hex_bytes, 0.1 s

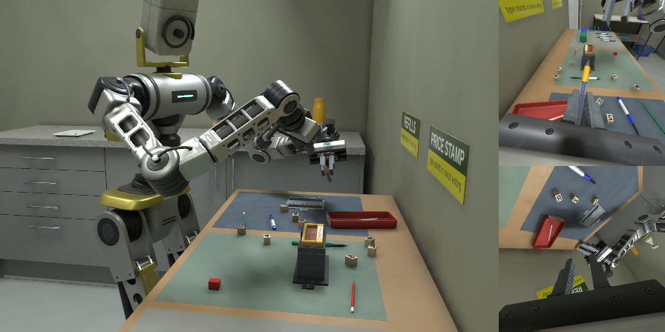R 139 178 1141, 34 61 72, -73 -31 61, 26. L 221 267 1272, -14 38 -91, -96 16 22, 11. Base. Camera 1262, 0 20 98, 100 0 0

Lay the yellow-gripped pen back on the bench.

8088027E5800800800C2A72275777283E7427AAFFF800800800
